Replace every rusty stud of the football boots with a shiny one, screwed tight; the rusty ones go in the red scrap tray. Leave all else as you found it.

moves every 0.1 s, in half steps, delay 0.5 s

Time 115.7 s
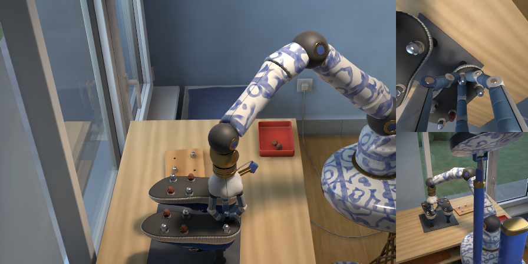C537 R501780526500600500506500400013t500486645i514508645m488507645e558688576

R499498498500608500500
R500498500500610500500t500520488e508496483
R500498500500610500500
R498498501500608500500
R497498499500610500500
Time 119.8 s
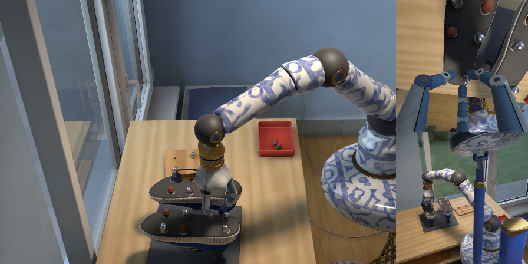C537 R491769522500600500538500592028t500477646i519510646m482512646e564690552

R495502498
R497500499
hold
hold
hold
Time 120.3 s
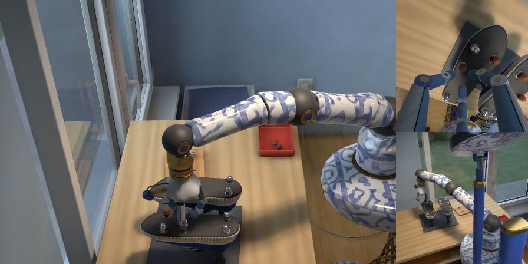C537 R474771516500600500510499599030t500477646i520511646m480512646e548714548

R496514500500502500500
R491528500500504500500
R492532502
R498526501t500502500i498499500m501499500
R501520502t500508500i493497500m506496500
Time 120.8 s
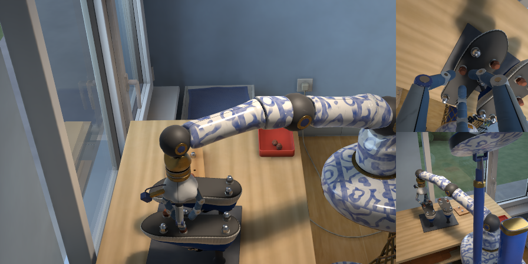C537 R473771515500600500508500600030t500477646i520511646m480512646e547716548

R500514500t500510500i491495500m509494500
Rt500503499i496498499m503498499
Rt500509495i487493493m512493493
R500500500t500517491i480488486m522487486
Rt500518490i479487485m523486484
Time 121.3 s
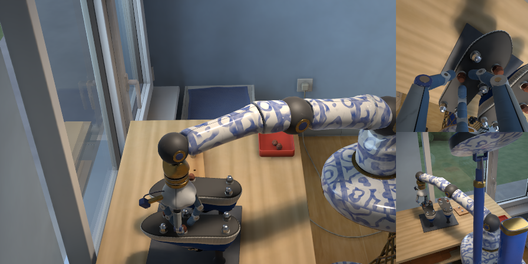C537 R472777515500600500509500600029t500478646i520511646m480512646e546719548

Rt500513493i484491490m518489489
hold
R500498500500492500500
R500498500500452500500
R500498500501408502500
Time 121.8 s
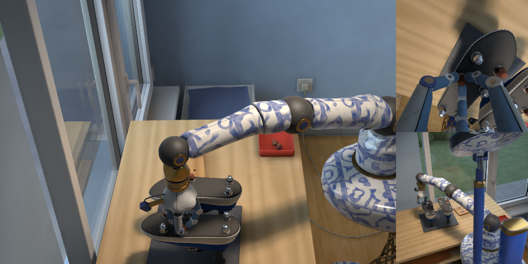C537 R472779515500600500509500600012t500486645i511507644m486508645e546718548

R500498500501386502500
R501498502500380500500t500514493i487487490m523493487
R502498504500378500500t500516491i486484488m527493484
R502498504500378500500t500519490i483483486m529492482
R499498503500378500500t500520488i480485484m528489481
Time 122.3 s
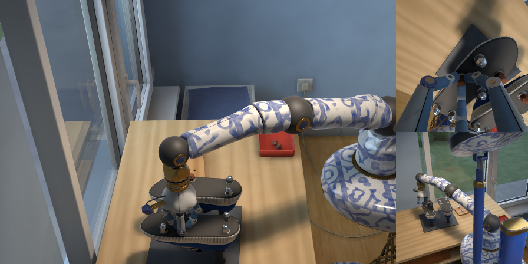C537 R472779515500600500476500597012t500486645i509509644m484505645e546718549

R499498503500380500500i478486483m526488482
R498498501501380502500i477487483
R496498502501380502500m524487483
R497498504500380500500
R497498504500380500500
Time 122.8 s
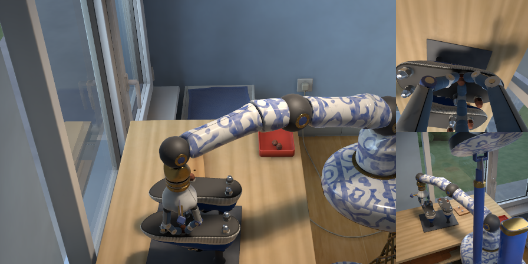C537 R472779515500600500405500532011t500486645i511505645m488507645e545718550

R496496502501382502500
R496496502501380502500
R496496502500380500500i475488482m522486483
R496496502498380501500
R496496502498380501500
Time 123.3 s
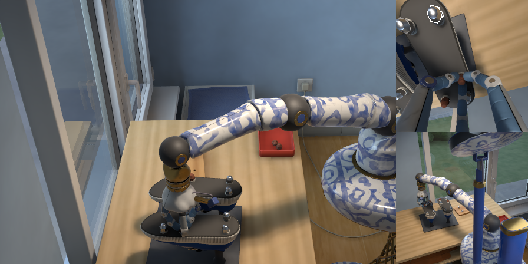C537 R472779515501600500429501429011t500486645i512505645m489508645e544719552

R496496502499382503500t500515492i480491487m516488489
R496496502501380502500t500505498i493496497m506496497
R496496502501380502500t500499500i500499500m499500500
R496498502500380500500t500498500i501500500
R498498501498398501500t500497500i501499499m499500499
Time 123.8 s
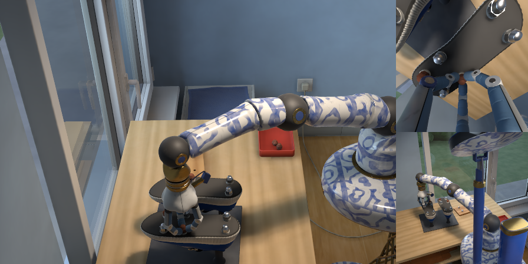C537 R472779515501600500532500405011t500486645i513505645m489508645e543719553

R498498501498478501500t500497500i502499499m500500499
R498494501500566500500t500496500i503500499m499501499
R500492500500612500500m499501499
R502494499500622500500m499501499
R501496502500622500500t500499501i502502501m498501501
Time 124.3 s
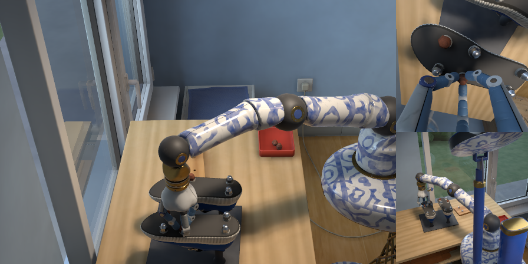C537 R472779515500600500600500492017t500484645i515507646m486510646e543720554

R500500500500620500500t500498501i502503501m497500501
R500500500499620498500t500497501m496500501
R502498499499620498500i501503501m497500501
R502500499500620500500
R500500500502622499500
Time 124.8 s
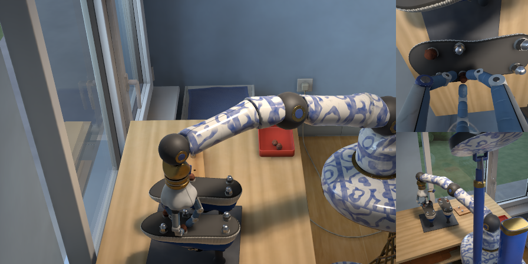C537 R472777515500600500566500425022t500481645i518507645m485511645e543719554

R501498502499620498500
R500500500500620500500m499500500
R500500500500622500500
R502500499500622500500
R500500500500622500500
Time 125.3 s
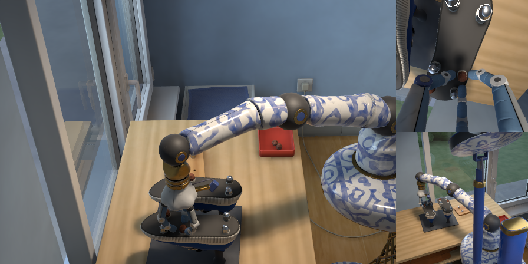C537 R472777515500600500451500413029t500477646i520511646m481511646e544719551

R500498500500620500500
R500500500500620500500
R500500500500620500500
R500500500498620501500
R500502500498622501500
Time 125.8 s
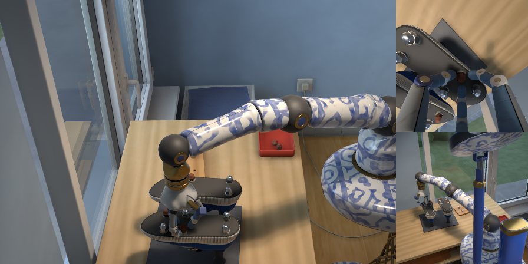C537 R472777515500600501400500495029t500477646i519511646m480511646e545719550

R500504500500622500500
R500504500500620500500t500502500i498499500m502499500
R500504500500620500500t500504500i496498500m504498500
R500502500500614500500t500504500
R500500500500572500500t500504500i496497500m504498500
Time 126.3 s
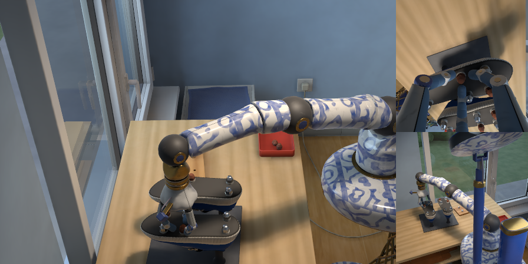C537 R472778515500600500451500587029t500477646i519511646m480511646e545719549

R500500500500526500500t500504500i496497500m504498500
Rt500504500m504498500
Rt500502499i496498498m504498498
R500500500500492500500t500508496i488493493m512493493
R500500500500450500500t500509495i486492491m514492491
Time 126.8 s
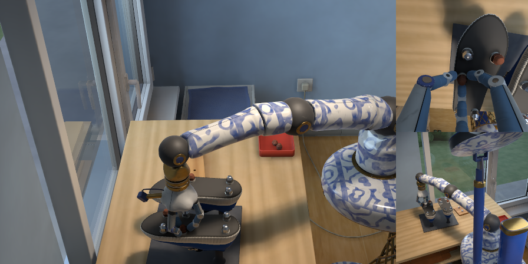C537 R472779515500600500552500585022t500481646i516510647m483510646e546719547

R500498500500404500500t500506497i490494494m511494494
R500498500500382500500t500506497i490494494m512494494
R498498501500380500500t500507496i488493493m514494493
R498498501500380500500t500509495i486493492m515493491
R499498503500378500500t500510495i486492492m516492491
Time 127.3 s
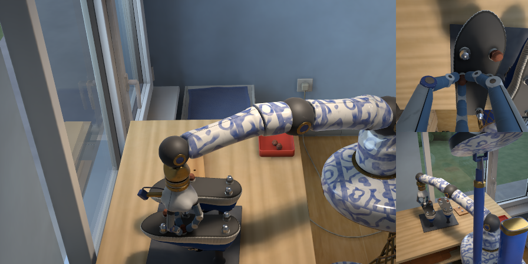C537 R472779515500600500551500586014t500486645i513507646m486508646e546719547

R499498503498378501500m517493491
R499498503498380501500i487493492
R499496503500380500500m516494491
R499498503501378502500
R497498504501380502500
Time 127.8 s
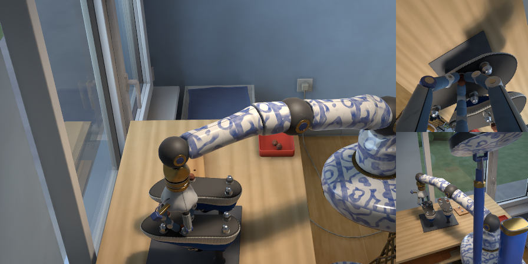C537 R472779515501600500449500586013t500486645i512506645m485507646e545719548

R497496504500380500500
R496498502500380500500e491508513
R496498502500380500500t500511494m514494492
R496498502500380500500i484496492
R496498502501378502500m512493493
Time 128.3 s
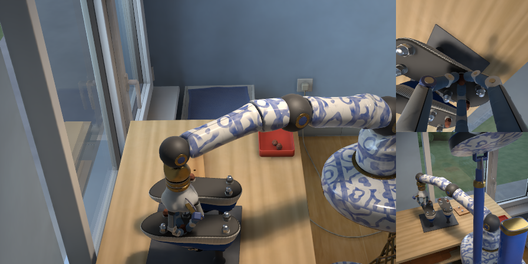C537 R472779515500600500400500491013t500485645i512505645m487507645e545718550

R496498502499380503500
R496498502498378501500
R496498502500378500500
R496498502501378502500t500508496i487496493m509494495
R496498502501378502500t500502499i495498498m503497498
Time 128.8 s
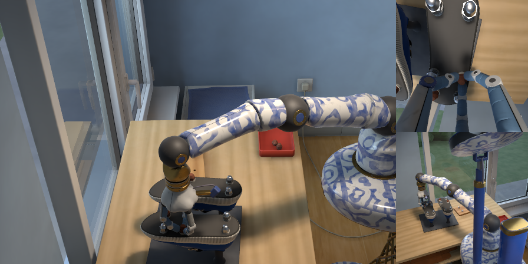C537 R472779515500600500475501403012t500486645i514505646m488508645e544719553

R498498501500378500500t500499500i500499500m500499500
R498498501500378500500t500498501i501499500m499500500
R498498501498396501500t500497500i502500499m499500499
R498496501500480500500t500497500i502500499m499501499
R500494500500568500500t500496500i503501499m498502499
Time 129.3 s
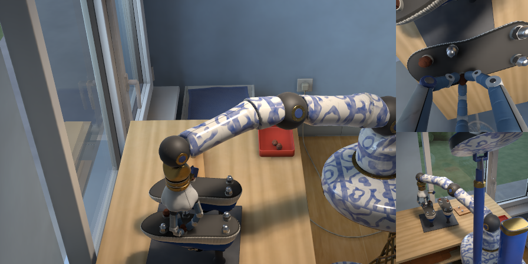C537 R472779515500600500576500435013t500487644i514507646m487509646e543719554

R502494499500612500500t500498500
R501494502500620500500i502501500
R500496500500620500500t500498501i502502501m498501501
R499498498500620500500t500497501i501502501m498501501
R502500499500620500500t500497501i501502501m498501501
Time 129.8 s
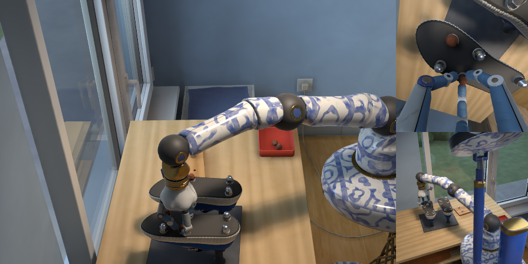C537 R472778515500600500598500481020t500483645i517507646m484510645e542720554

R502500499499620498500t500497501i501502501
R500500500499622498500m499500501
R500500500500620500500
R500500500500620500500m499500500
R501498502500622500500
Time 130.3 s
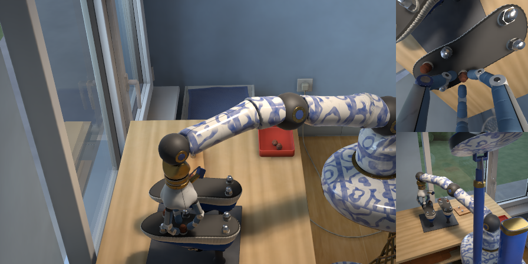C537 R472777515500600500516500401027t500479646i519510646m482511646e544719553

R500500500499620498500
R502500499500620500500
R500500500500622500500
R500498500500622500500
R500500500500620500500
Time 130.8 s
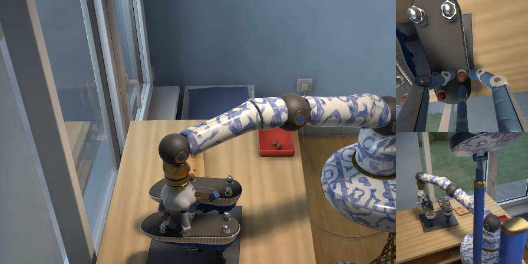C537 R472777515500600500425500434029t500477647i520511647m481511647e544719552

R500500500500620500500
R501500502500620500500
R501502502500620500500
R500504500500622500500
R499504498500622500500t500503500i497498500m502499500
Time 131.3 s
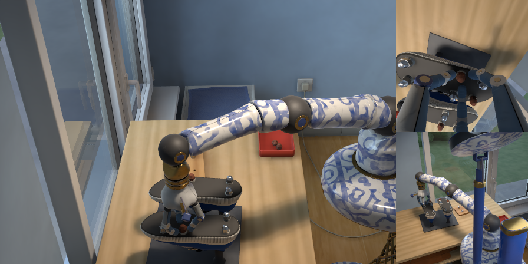C537 R472777515500600501408500539030t500477647i520511647m480512646e545719550

R500504500500620500500t500505500i495497500m504498500
R500502500500612500500t500505500
R500500500501570502500t500505500i495497499m504498500
R500500500501526502500t500504500i496498500m504498500
R500500500500504500500t500501500i499500500m500499500
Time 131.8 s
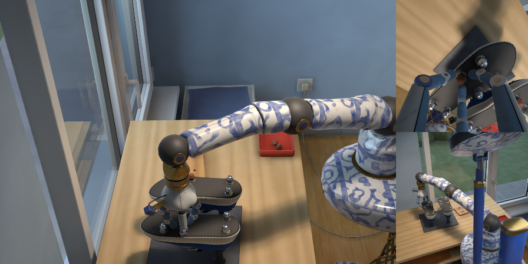C537 R472778515501600500494500600030t500477647i520511647m480511646e545719548

Rt500502498i495497497m504497497
R500500500t500506497i490494494m509494495
R500500500500492500500t500508496i489494493m511493494
R500498500500450500500i489494494m512494494
R500498500500404500500i489494494
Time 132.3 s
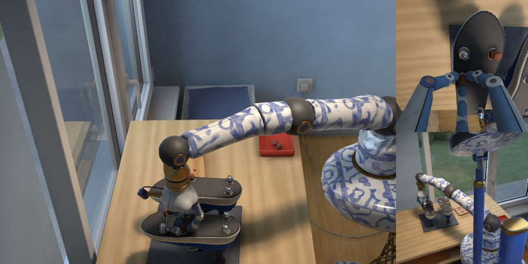C537 R472778515500600500556500583017t500484647i514508647m484509647e546719547

R500498500500382500500t500507497i488494494m513494494
R501498502500380500500t500508496i487493493m514493493
R501498502500380500500t500510495i485492491m516492491
R501498502500378500500m516492491
R499498503500380500500
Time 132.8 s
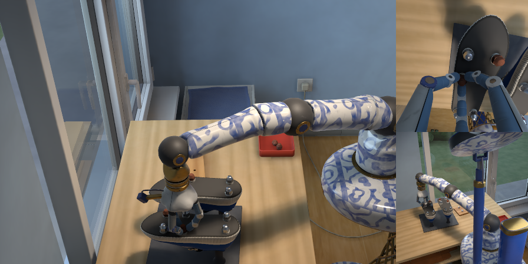C537 R472779515500600500524499597014t500486645i512507645m485508646e546719548

R499498503500380500500i484493491
R499498503500380500500
R497498504500378500500
R497498504500380500500
R497498504500380500500
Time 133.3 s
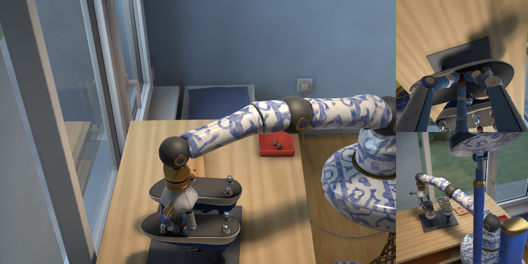C537 R472779515500600501430500572013t500486645i512506645m485508645e545719549

R497498504500380500500t500512494m514493492
R495498504498380501500
R495498504498380501500
R495498503501378502500
R496498502501380502500
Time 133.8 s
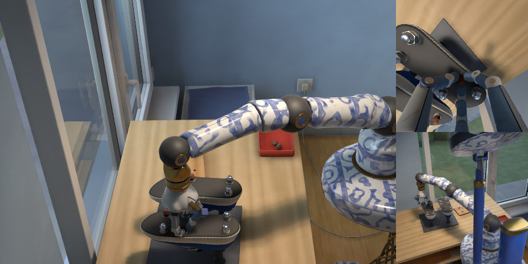C537 R472779515500600501405501469013t500485646i512505645m486507645e545719550

R496498502500380500500m511491493
R496498502498378501500
R496498502498378501500t500509496i486496493m508493495
R496498502501380502500t500503499i495498498m503497498e493506510
R496498500501380502500t500499500i501499500m500500499
